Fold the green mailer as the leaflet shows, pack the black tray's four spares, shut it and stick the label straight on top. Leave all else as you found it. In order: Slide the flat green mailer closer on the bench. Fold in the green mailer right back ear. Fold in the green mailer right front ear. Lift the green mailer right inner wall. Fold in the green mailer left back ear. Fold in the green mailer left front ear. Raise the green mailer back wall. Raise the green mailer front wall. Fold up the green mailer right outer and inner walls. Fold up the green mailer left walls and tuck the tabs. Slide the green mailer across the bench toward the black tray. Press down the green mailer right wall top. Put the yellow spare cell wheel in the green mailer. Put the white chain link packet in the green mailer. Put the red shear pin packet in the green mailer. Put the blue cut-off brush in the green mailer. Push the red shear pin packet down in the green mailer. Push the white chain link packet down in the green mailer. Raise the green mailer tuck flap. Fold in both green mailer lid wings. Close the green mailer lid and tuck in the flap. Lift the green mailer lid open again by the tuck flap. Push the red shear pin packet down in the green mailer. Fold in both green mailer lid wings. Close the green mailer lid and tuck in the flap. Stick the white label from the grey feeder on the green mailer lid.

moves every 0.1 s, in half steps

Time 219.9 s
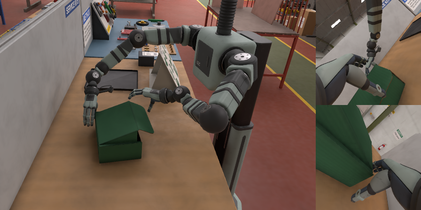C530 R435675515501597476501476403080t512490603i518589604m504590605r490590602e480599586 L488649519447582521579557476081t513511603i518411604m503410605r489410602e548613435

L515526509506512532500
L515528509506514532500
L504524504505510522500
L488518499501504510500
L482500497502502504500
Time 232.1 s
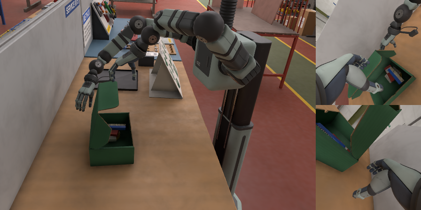C530 R425664528487595471477469408068t513497604i518579605m503578605r490579602e480583596 L469613505499600500600501510067t513500604i517421605m503419605r490420602e539549461

R506452532475522513500t500510501i500494500m500497500 L422482457497496510500
R506454530475522513500t500502500i500499500m500500501 L414498457499496512500m500501500
R506454528477522513500i500501500m500501500e509484555 L413502455499494512500
R509454523477522513500i500503500 L422500459497496512500
R513454517475522513500 L438498468497498510500
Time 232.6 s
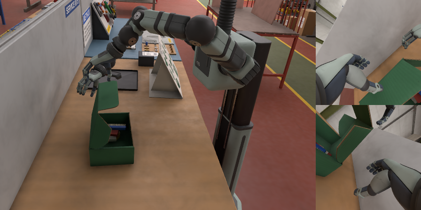C530 R426651536468584456464446424064t513501605i518577606m503578605r490579602e483575611 L445611494490599498598510514067t513500604i517421605m503421605r490420602e533553463

R515452509475520513500 L461498480500498508500
R518454503477520513500 L485498491500498504500
R518454497477522513500
R519454491475522513500 L504500498
R521454487475522513500
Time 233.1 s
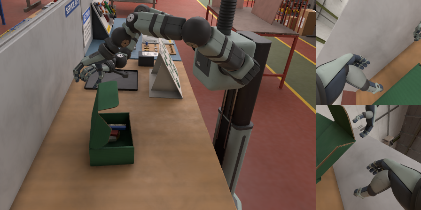C530 R429639537451569448458428444065t513500604i518578605m503578605r490579602e484576618 L439611491487599498598513515067t513500604i517421605m503421605r490420602e531555465

R523456485477522513500
R523460479481518511500
R526468467490510505500
R522480467496504504500 L504498500
R513490483
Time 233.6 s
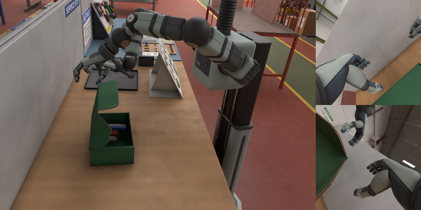C530 R434628530437556446458417464065t513500604i518578605m503578605r490579602e482579614 L440611491487599498598513515067t513500604i517421605m503421605r490420602e531555465

R506498496500500500500
hold
hold
hold
hold
